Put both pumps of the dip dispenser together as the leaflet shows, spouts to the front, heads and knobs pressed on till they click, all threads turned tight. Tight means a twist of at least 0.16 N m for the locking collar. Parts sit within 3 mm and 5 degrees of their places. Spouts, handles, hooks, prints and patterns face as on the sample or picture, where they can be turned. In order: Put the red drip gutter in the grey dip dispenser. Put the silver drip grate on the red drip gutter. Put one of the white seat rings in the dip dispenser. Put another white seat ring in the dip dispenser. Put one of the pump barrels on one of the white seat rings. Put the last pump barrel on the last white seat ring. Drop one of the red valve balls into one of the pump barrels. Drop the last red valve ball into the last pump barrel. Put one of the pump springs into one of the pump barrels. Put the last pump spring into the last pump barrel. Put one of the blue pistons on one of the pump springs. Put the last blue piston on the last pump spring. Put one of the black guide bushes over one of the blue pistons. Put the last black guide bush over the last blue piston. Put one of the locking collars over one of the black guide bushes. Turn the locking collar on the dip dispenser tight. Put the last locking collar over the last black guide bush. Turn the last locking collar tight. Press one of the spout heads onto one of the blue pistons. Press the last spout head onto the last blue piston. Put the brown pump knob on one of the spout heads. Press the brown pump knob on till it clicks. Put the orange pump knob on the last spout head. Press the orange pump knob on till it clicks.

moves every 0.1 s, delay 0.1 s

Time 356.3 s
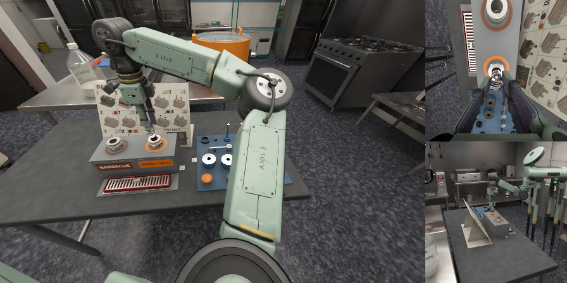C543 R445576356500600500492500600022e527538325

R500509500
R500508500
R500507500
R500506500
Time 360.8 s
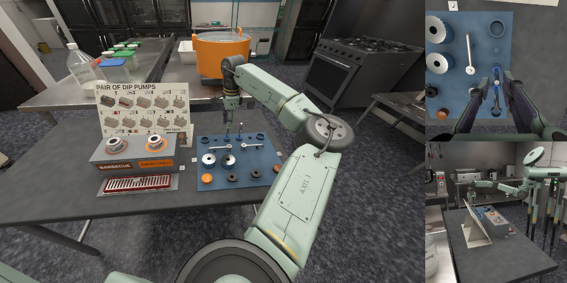C543 R520606392500600500492500600026e563560314

R500514500500500500474
R500506500
R500502500
hold
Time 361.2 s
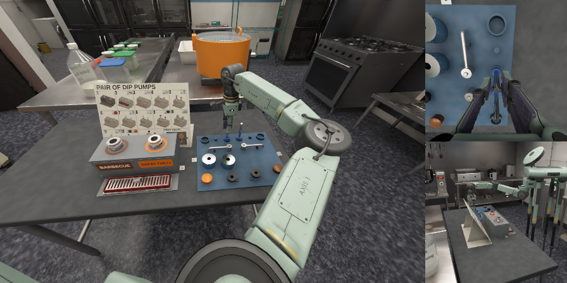C543 R520610392500600500492500600013e564561314

hold
hold
hold
hold
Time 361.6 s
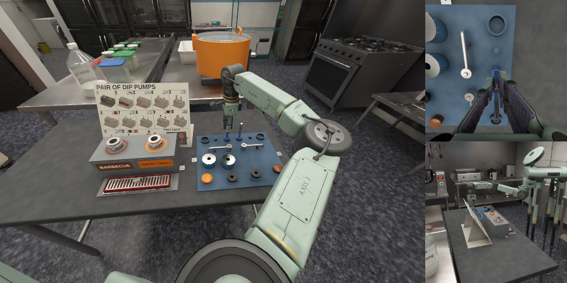C543 R520610392500600500492500600009e564562314

R500498500
R500491500
R498482499
R488469496
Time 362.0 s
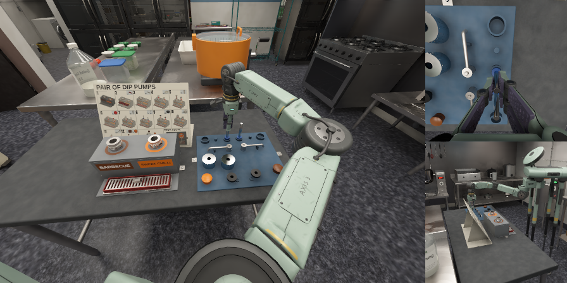C543 R519605391500600500492500600009e563560314

R476460492
R464458487
R456463483
R451469482
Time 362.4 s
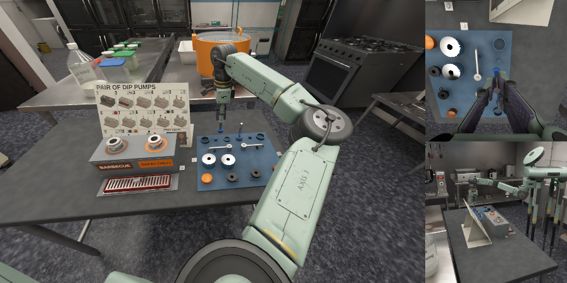C543 R503588386500600500492500600009e557551316

R448472481
R447475481
R446476481
R446479481
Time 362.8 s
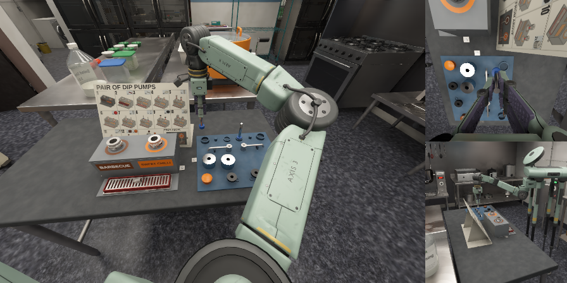C543 R483579379500600500492500600009e546544320

R446481480
R445482480
R445483480
R445485480
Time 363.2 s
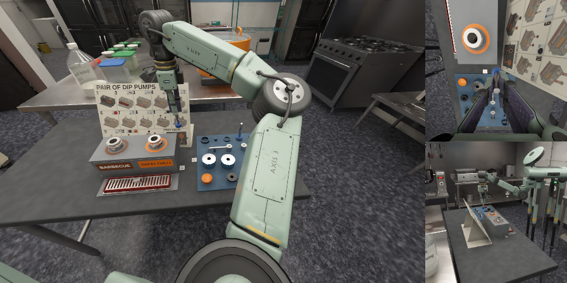C543 R460571371500600500492500600009e532538324

R445486480
R444487480
R442489479
R443492479
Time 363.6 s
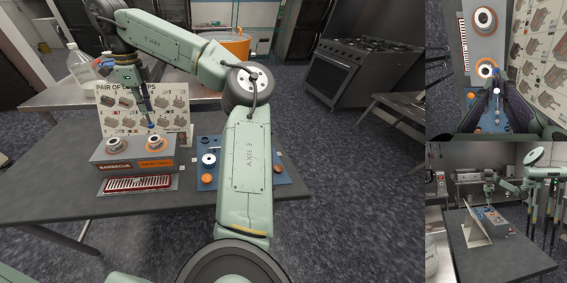C543 R436566362501600500492500600009e513534326

R444494479
R446498480
R450503482
R465509488
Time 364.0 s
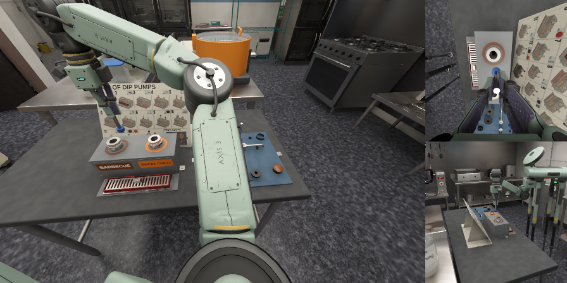C543 R413565354501600500492500600009e493533325

R481514494
R493514498
R498511499
R501505500
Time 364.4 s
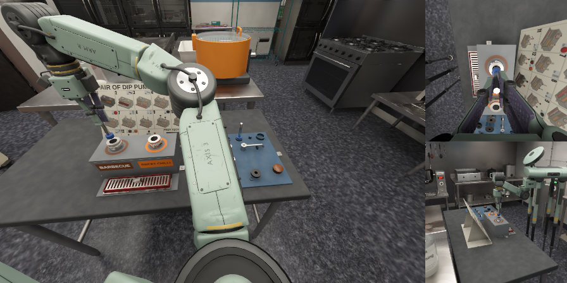C543 R408570352500600500492500600009e490536325

R501502500
hold
hold
R500503500
R500507500
